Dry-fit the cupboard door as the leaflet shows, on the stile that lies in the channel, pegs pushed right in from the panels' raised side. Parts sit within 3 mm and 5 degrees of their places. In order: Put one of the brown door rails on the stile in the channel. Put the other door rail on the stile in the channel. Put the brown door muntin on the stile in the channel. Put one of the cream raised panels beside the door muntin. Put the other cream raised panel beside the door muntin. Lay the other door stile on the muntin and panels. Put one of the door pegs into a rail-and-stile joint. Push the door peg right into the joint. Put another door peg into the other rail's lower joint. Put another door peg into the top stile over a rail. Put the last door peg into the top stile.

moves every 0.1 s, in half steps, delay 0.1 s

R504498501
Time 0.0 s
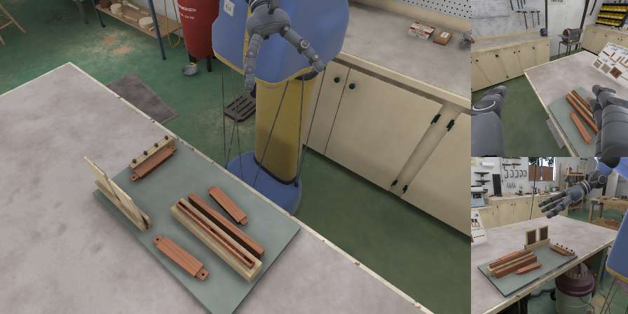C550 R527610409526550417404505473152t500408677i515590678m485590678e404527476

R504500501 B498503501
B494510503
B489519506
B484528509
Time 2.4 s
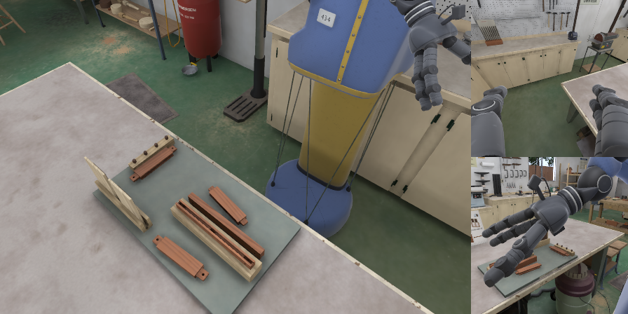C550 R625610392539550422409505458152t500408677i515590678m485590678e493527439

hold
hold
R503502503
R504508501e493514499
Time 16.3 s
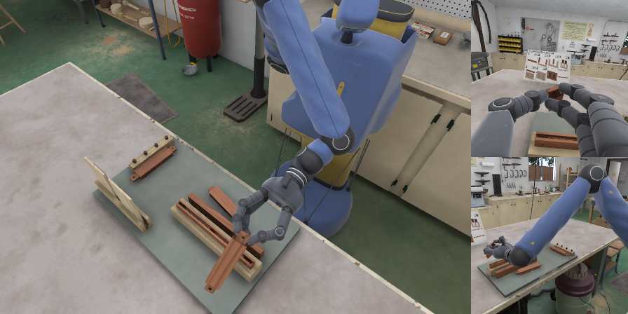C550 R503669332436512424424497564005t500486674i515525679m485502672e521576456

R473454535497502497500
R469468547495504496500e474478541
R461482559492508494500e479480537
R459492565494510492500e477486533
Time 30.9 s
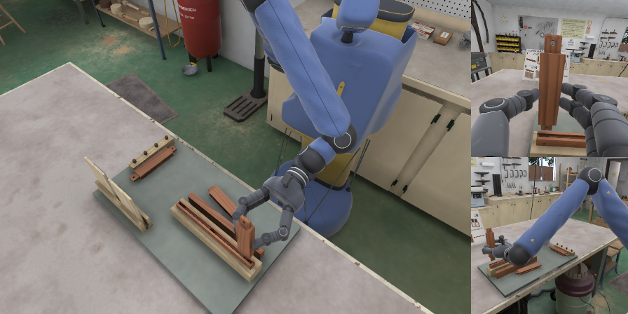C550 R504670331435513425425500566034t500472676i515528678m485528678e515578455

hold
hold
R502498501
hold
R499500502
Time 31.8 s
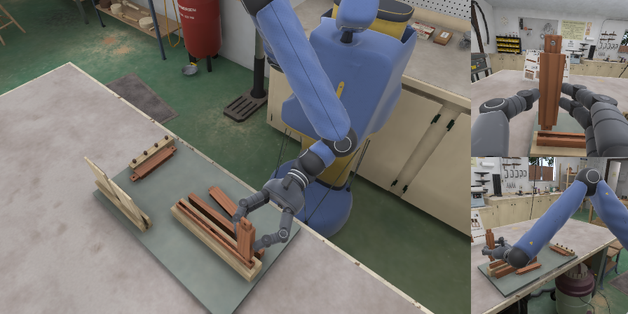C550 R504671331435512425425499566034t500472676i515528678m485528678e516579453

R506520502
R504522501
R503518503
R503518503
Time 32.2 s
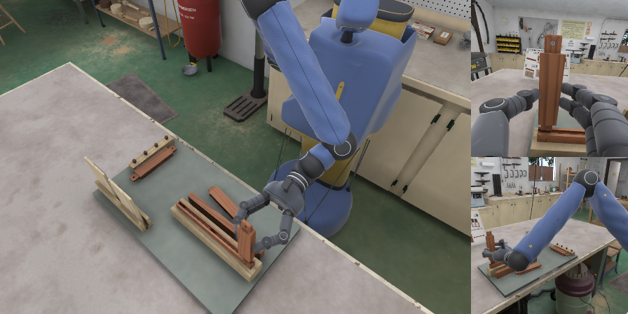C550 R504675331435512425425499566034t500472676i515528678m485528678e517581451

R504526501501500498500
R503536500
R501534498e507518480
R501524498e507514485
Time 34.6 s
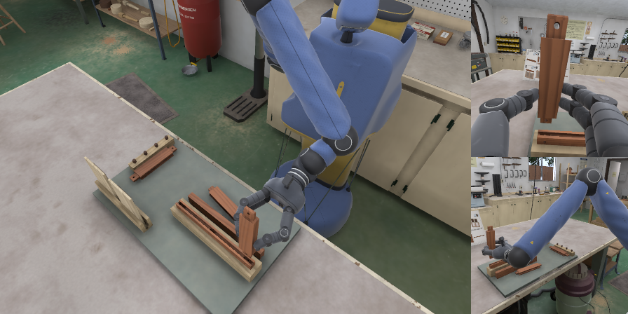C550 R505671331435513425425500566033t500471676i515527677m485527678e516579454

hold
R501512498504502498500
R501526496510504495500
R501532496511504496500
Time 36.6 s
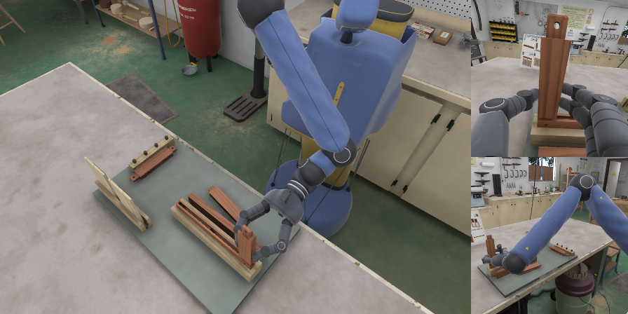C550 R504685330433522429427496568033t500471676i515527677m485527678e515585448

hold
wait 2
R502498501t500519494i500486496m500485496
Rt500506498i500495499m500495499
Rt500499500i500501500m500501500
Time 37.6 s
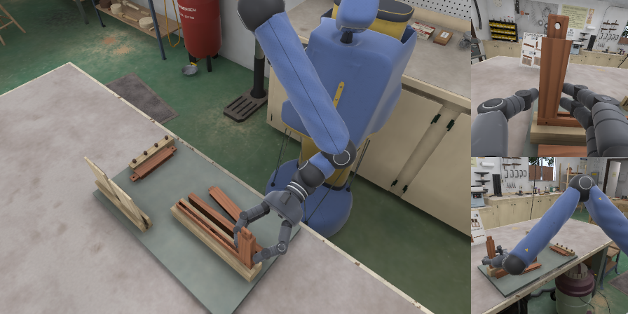C550 R504686330433522429427496568040t500468676i515530678m485530678e515586447

hold
Ri500503500
Rt500499500i500501500
R513494516t500493500i500508500m500508499e507492504
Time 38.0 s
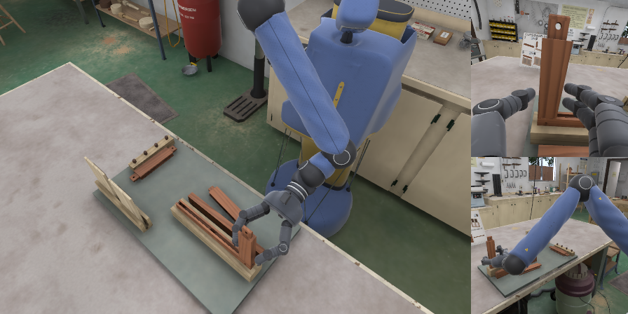C550 R504686330433522429427496568052t500462677i515536678m485536679e515586447

R532486543t500484500i500516500m500516499e547464519
R523486572504500495500t500477500i500523500m500523500e543446542
R484490591512502492500t500477500i500523500m500523500e477450564
R446498601516502487500e416458581
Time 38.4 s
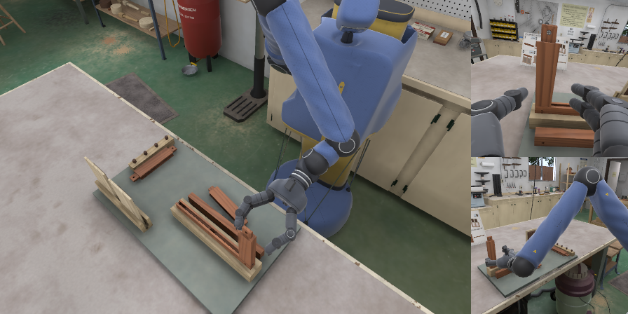C550 R508684341434525429426496568087t500444677i515554678m485554678e522579452

R426504603519502484500e389466592
R426502600521504484500e385474599
R430500598521504484500e383482608
R438500592520502486500e393490606
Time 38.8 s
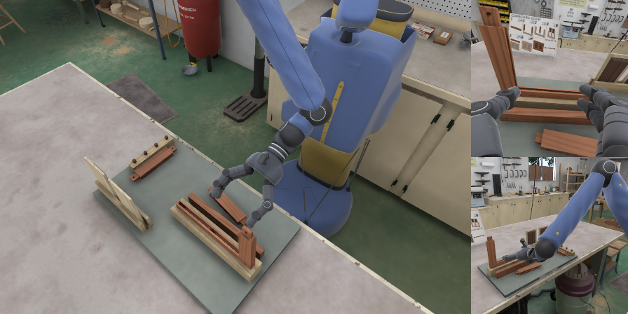C550 R492685364436541435427495568109t500433677i515565678m485565678e503570471

R447500576517502489500e401504587
R454502564515502489500e402518577
R453502565516502487500
R442500582519502487500
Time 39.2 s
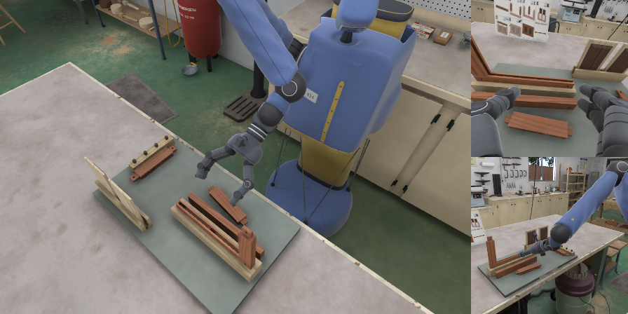C550 R481687380440554441427493568109t500433677i515565678m485565678e481570492

R433498595521502484500e410520623
R432502600523502482500e415526629
R433502598523502482500e423534629
R430502595521504484500e428540625
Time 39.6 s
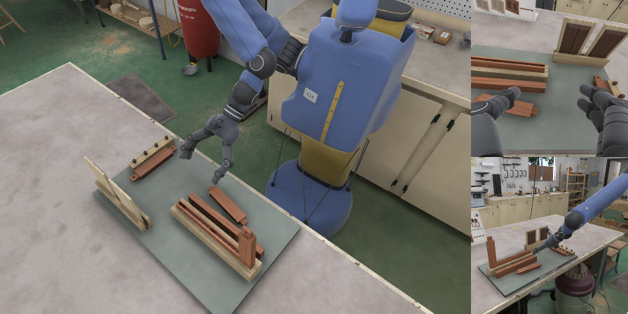C550 R466688402447569451427491567109t500433677i515565678m485565678e463574518

R430502595521504484500e439542619
R432502597521502484500e448544618
R430502598521502484500e454546613
R430502598521502484500e464548605
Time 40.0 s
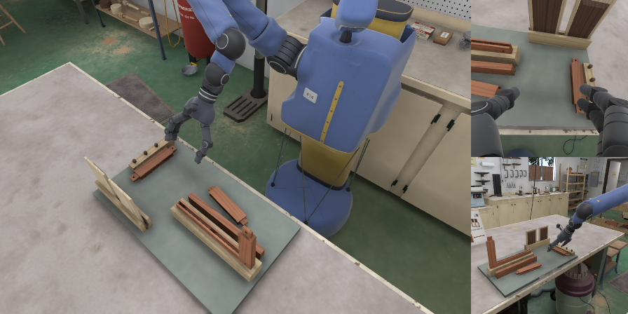C550 R452689421454580461426490567109t500433677i515565678m485565678e450583546

R430502598520504486500e469550599
R432502597520504486500e475548589
R430504595519502487500e477548580
R435512589517502489500e480546567
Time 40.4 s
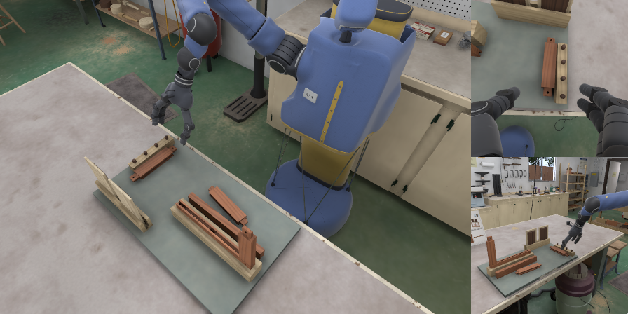C550 R435690445466591475426490566109t500433677i515565678m485565678e443593569

R449526572515502492500e481542547
R474542541510502495500e473546519
R491542514e474538499
R499524502
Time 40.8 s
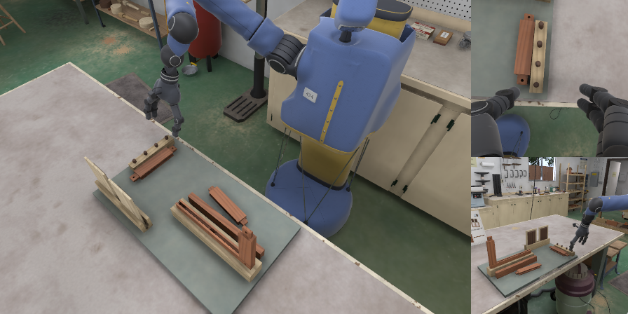C550 R426698458472594482425490565110t500433677i515565678m485565678e438603580

hold
hold
hold
hold
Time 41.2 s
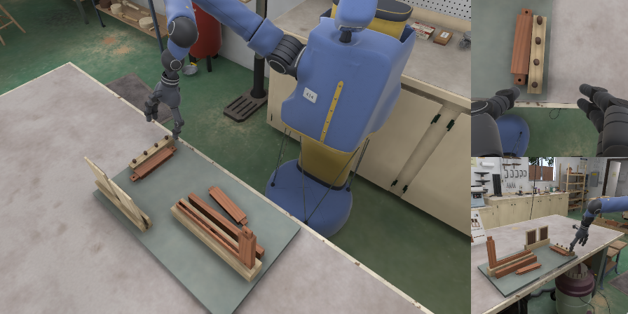C550 R426700458471594483425489566110t500433677i515565678m485565678e437605579

hold
hold
R501496498
hold
hold
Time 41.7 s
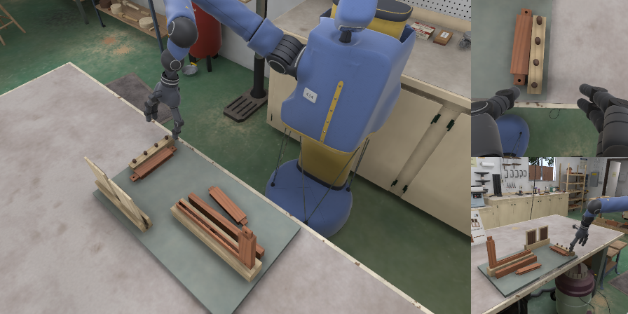C550 R426700458471594483425489566110t500433677i515565678m485565678e437605579

hold
R506514500
R507530501499500502500
R506536502
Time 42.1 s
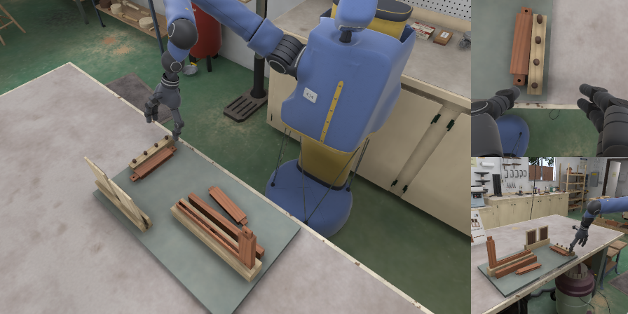C550 R426702458471594483426489566110t500433677i515565678m485565678e436605578

R506532502499502502500
R504524501
R504518498
R502510488e496502489
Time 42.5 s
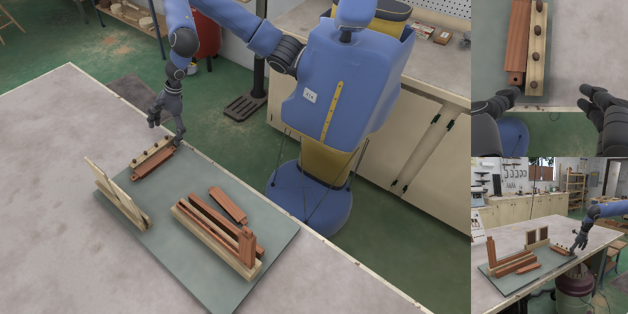C550 R426709458470594482426489567110t500433677i515565678m485565678e434609578

R500502479
R500496472
R502496473
R505498475
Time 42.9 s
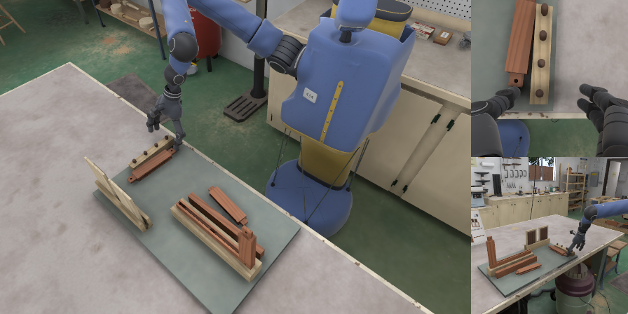C550 R426710454470594482426489566110t500433677i515565678m485565678e434607573

R508498478
R500496494
R488496514
R483498523
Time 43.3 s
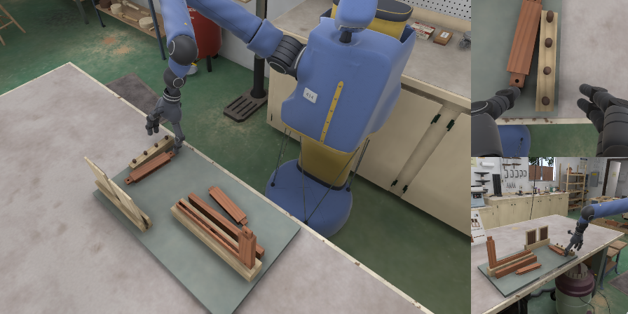C550 R426710451470594483426489566110t500433677i515565678m485565678e434606569

R482498519e498512524
R480496502e499504507
R480496486e495504490
R478498479
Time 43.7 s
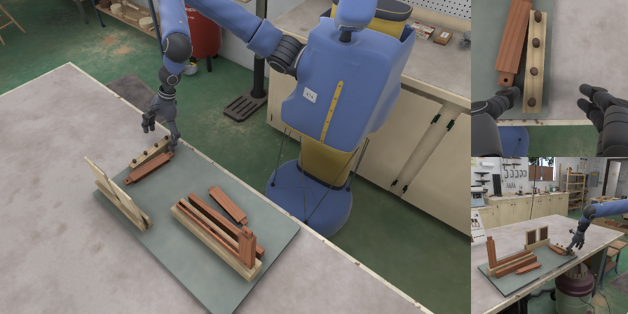C550 R421710452470594482426489566110t500433677i515565678m485565678e433608573

R481498479
R497496476
R510496472
R517496470
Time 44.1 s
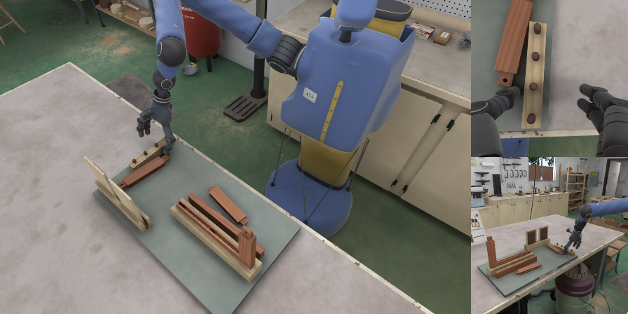C550 R418710447470594482426489566110t500433677i515565678m485565678e433607568

R519496471
R519496471
R516498472
R514498470e503490469
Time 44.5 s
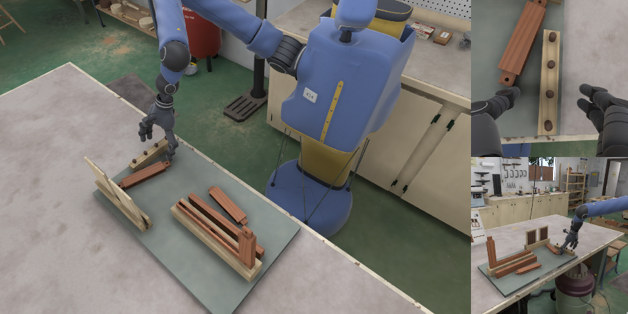C550 R421710441470594482426489567110t500433677i515565678m485565678e433605561

R514496470
R513496469
R509498471
R504498483
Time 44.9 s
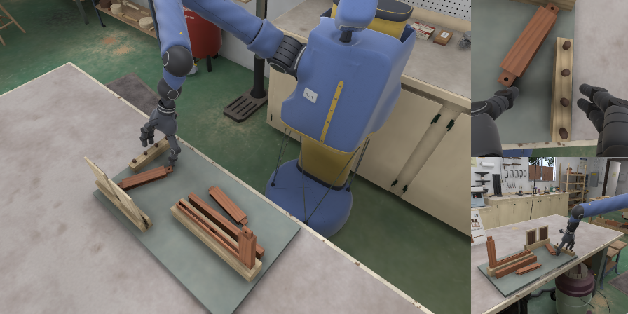C550 R424710434470594482426489566112t500431676i515565678m485565678e434602553

R501496493t500504500
hold
hold
Rt500503500
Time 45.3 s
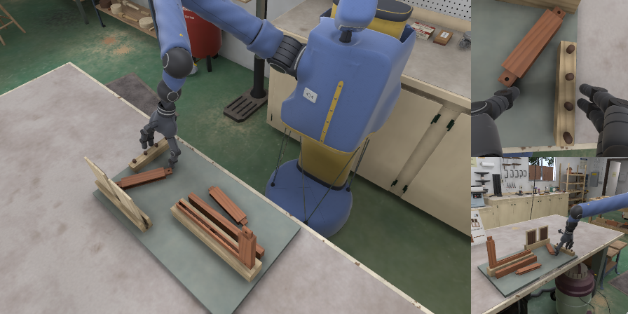C550 R424710433470594482426489566110t500433676i515565678m485565678e434601551

R503492500t500504500i500495500m500496500
R503464503t500511500i500488500m500488500
R503436500501504496500i500488500m500488500
R502440476503520481500t500508500i500488500m500488500e513480472
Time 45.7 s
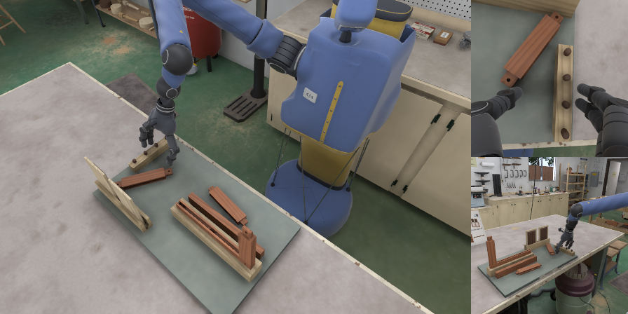C550 R424708433470594482426489566101t500438676i515561678m485562678e435600552

R504460449506538465500t500505500i500488500m500488500e508488431
R503476434511546459500t500504500i500495500m500490500e502500405
R502484436514546459500t500505500i500495500m500495500e500508398
R505490439514546462500t500504500i500496500m500497500e501514393
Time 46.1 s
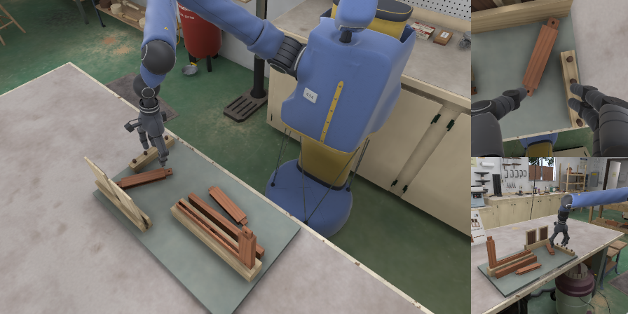C550 R424698422492599493447501585077t500447676i515547678m485546678e437597540

R507500445514542468500t500505500e510508398
R508524465511528481500t500505500e511504428
R510542485506514490500t500501500i500499500e497514463
R508532499t500505500i500495500m500495500
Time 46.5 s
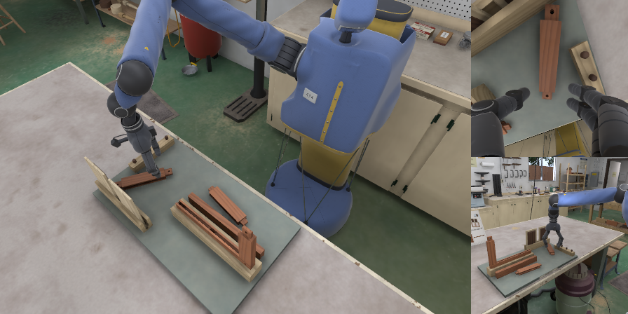C550 R425700413511599502470501595070t500452676i515544678m485544678e439598520

Rt500502500i500500501m500499500
R503498500t500505500i500497500m500497500
Rt500500501i500502500m500502500
R503500500t500504500i500495499m500496500
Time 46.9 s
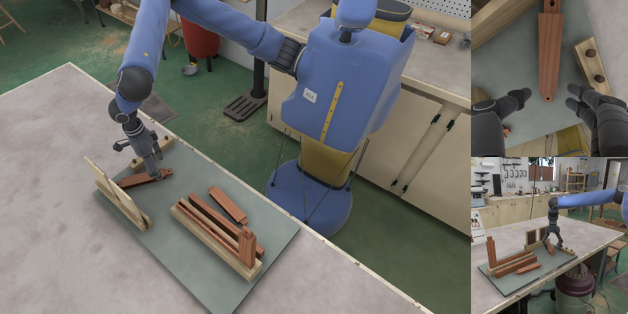C550 R426704412513599502472501596063t500456676i515542678m485542678e438599519

R500512497499498502500t500505500i500495500m500495500
R495526496
R494530495497498500500t500505500i500495500m500495500
R495526496t500505500i500495500m500495500
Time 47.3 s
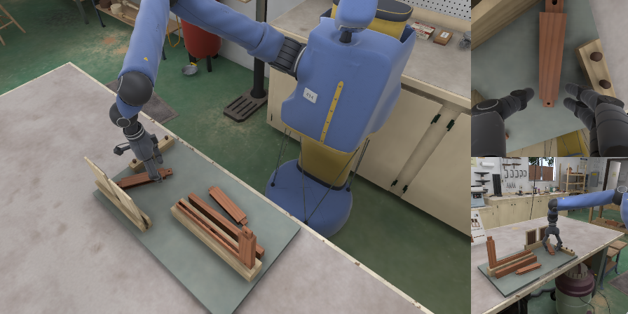C550 R425709412512599502471502596054t500460677i515537678m485538678e437601518

R500514497497498500500t500505500i500495500m500495500
Rt500505500i500495500m500495500
R503496500499500502500t500505500i500495500m500495500
Rt500505500i500495500m500495500
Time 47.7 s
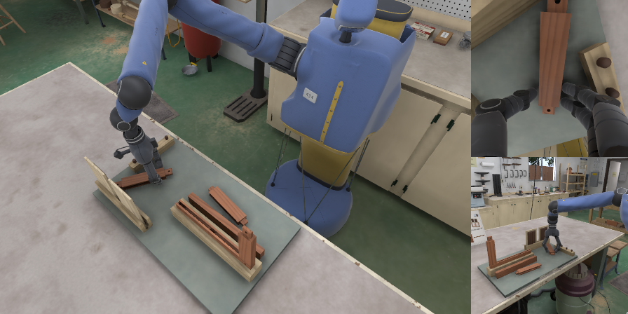C550 R425712411512599501470503595043t500466677i515532678m485532678e435604518

Rt500505500i500495500m500495500
Rt500501500i500499500m500495500
Rt500505499i500496499m500496499
Rt500514496i500489497m500490497
Rt500524491i500482494m500483494
Rt500525490i500481494m500481494
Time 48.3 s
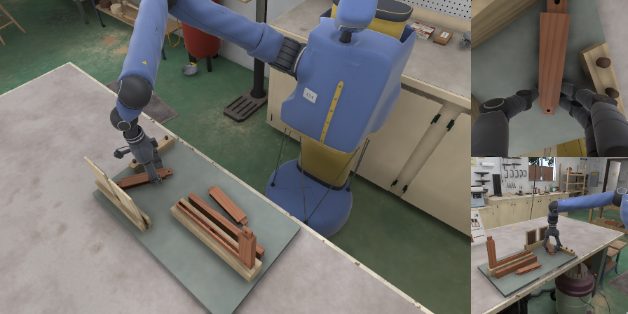C550 R425712411512599500470503595035t500470677i515528678m485528678e435604519

Rt500526490i500480493m500480493
hold
hold
hold
R504496501
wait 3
R509476508
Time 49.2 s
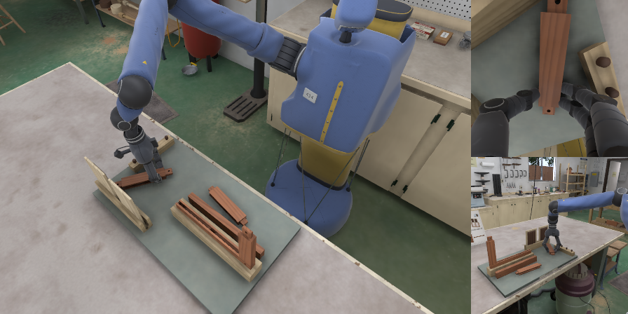C550 R425711411512599500470503595034t500472676i515528678m485528678e435604519

R514454512
R511430509
R509416502499498502500
R525420492486494514500e520466535
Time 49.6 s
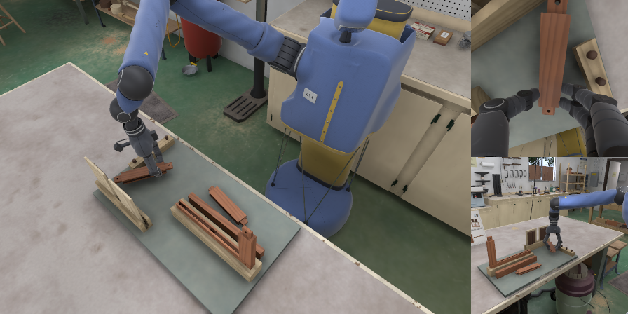C550 R426703413512599500470504595034t500472676i515528678m485528678e438600521

R544436482471488528500e508476572
R555456481463484537500e497490584
R559472476460482542500e488504579
R560480469458482543500e475526557
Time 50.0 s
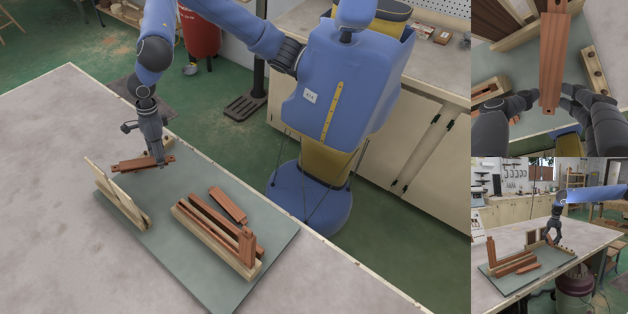C550 R433689409494598483461514591034t500472676i515528678m485528678e441593534

R558482465459482546500e478526536
R552484460462484549500e494508513
R550482456463486550500e506492490
R544482451463488553500e514484465
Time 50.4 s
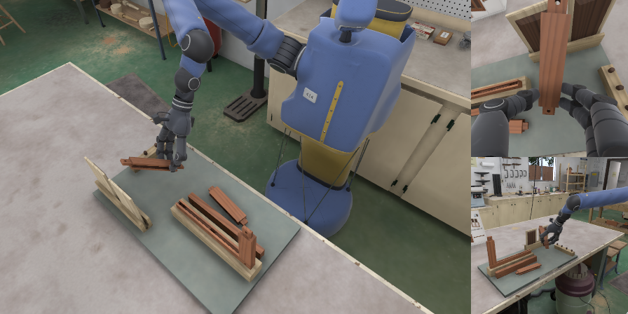C550 R444685401467582453443522579034t500472676i515528678m485528678e439595541

R539484444463488553500e532468438
R533486439466492553500e543464408
R529486438468494554500e548472381
R526492444473496548500
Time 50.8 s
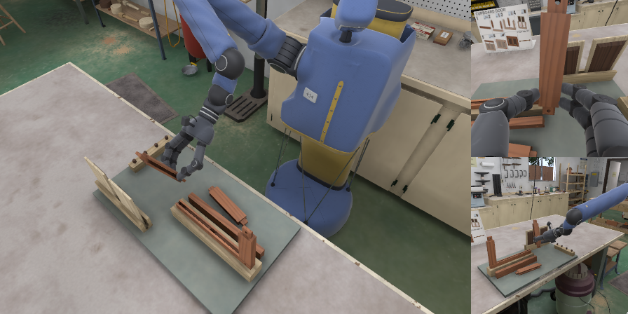C550 R451681388445549433429515569034t500472676i515528678m485528678e447587527

R522494453478498542500
R516500459482500537500
R514520468485500527500
R510534479490500518500
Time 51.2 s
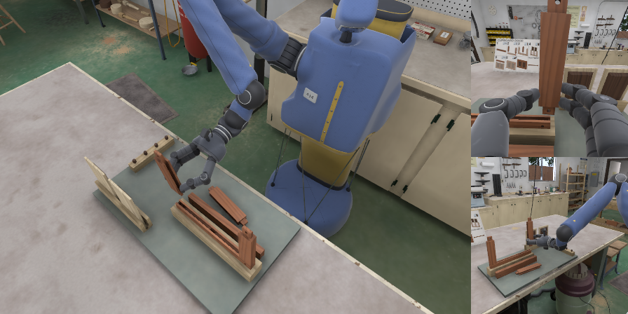C550 R455679377436519426425503566034t500472676i515528678m485528678e459584500

R505524491
hold
R503498503499502502500
hold
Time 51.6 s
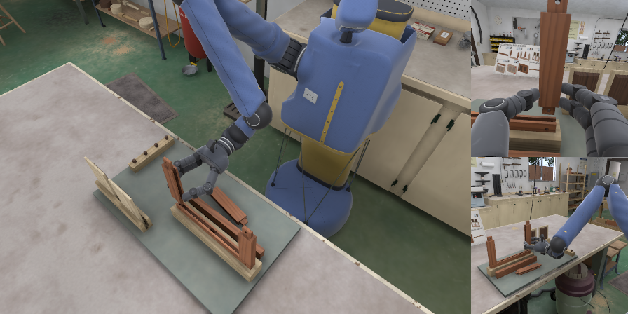C550 R455684374435511425424500565034t500472676i515528678m485528678e464586486

hold
hold
R504498501
R506504502
